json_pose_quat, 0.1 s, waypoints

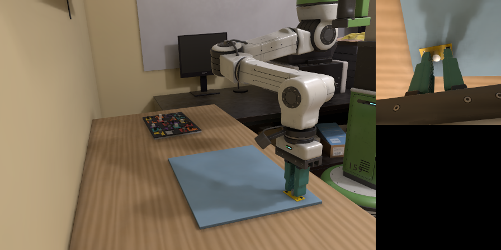R 741 335 27, 0 0 -100, -5 -100 0, 18. Base. Camera 1226 793 404, -41 -86 -32, -89 45 -6
{"arm": {"position": [0.741, 0.335, 0.027], "rotation": [0.000, 1.000, -0.025, 0.001], "gripper": 0.018}, "base": [0.000, 0.000, 0.000]}

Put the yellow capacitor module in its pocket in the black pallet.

{"arm": {"position": [0.740, 0.335, 0.027], "gripper": 0.006}}
